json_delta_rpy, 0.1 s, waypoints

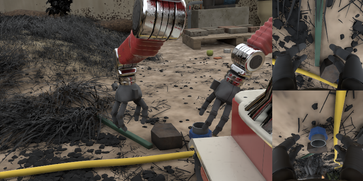R 426 143 84, 7 47 -88, -99 16 0, 99, tips 18 -56 147, 18 58 147, -18 58 147, -18 -58 147. L 494 404 67, 0 0 -100, 62 -79 0, 63, tips 18 39 146, 18 -39 147, -18 -39 147, -18 40 147. Camera -361 364 448, 96 1 -29, -1 -100 -7

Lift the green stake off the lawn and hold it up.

{"right": {"position": {"x": 2.1, "y": 19.5, "z": -30.9}, "rotation": {"roll": -0.1, "pitch": -0.1, "yaw": -0.3}, "grip": 0.58, "thumb": {"thumb_x": 0.0, "thumb_y": 9.8, "thumb_z": 0.0}, "index": {"index_x": 0.0, "index_y": -17.8, "index_z": 0.0}, "middle": {"middle_x": 0.0, "middle_y": -17.8, "middle_z": 0.0}, "ring": {"ring_x": 0.0, "ring_y": 17.8, "ring_z": 0.0}}, "left": {"position": {"x": -13.6, "y": -9.6, "z": -36.1}, "rotation": {"roll": 0.0, "pitch": -0.1, "yaw": -0.2}, "grip": 0.23, "thumb": {"thumb_x": 0.0, "thumb_y": -18.1, "thumb_z": 0.1}, "index": {"index_x": 0.0, "index_y": 18.5, "index_z": 0.1}, "middle": {"middle_x": 0.0, "middle_y": 18.5, "middle_z": 0.1}, "ring": {"ring_x": 0.0, "ring_y": -18.9, "ring_z": 0.1}}}
